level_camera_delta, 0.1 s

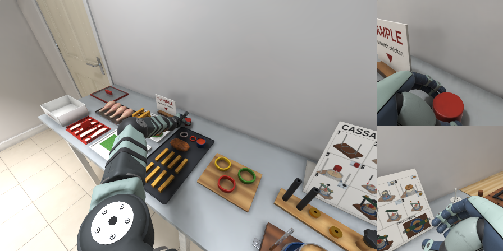R 582 357 -35, -3 58 81, 100 1 3, 21, tips 13 23 104, 18 56 105, 4 55 105, -11 56 102. L -10 597 772, 69 62 37, 47 1 -88, 44, tips 13 -12 104, 20 -69 106, 6 -68 105, -8 -34 55. Base. Head 53 39. Camera 621, 0 63 77, 100 0 0

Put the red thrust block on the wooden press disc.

R500500500500500500499t500500500i500500500m500500499r500500500 L500500500500500500491t500496500i500506500m500506500r500500500 B500500500
